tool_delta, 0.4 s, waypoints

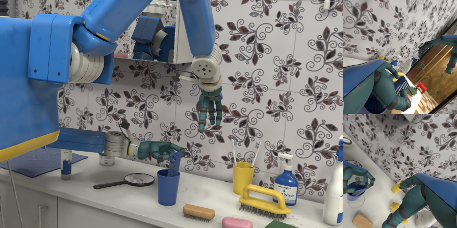R 124 282 1224, 0 100 0, 40 0 92, 96, tips 15 -12 123, 21 106 124, 4 106 125. L 39 403 1268, 60 12 -79, -80 0 -60, 22, tips 17 -21 107, 17 -71 108, 6 -45 62. Camera 563, 1 20 98, 100 -6 0

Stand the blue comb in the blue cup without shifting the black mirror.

R500500500500500500500 L499499500500500500485t500492497i501510496m500500500
